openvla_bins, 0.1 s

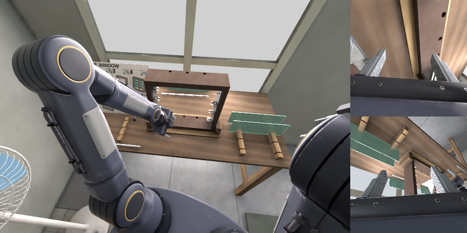R 401 39 444, -27 28 92, -80 47 -38, 81. L -24 51 756, 32 31 90, 32 -92 21, 84. Base. Camera 749, 0 -62 -78

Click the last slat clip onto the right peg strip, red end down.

128 128 128 128 128 128 188 111 128 120 124 114 126 197 128 128 128
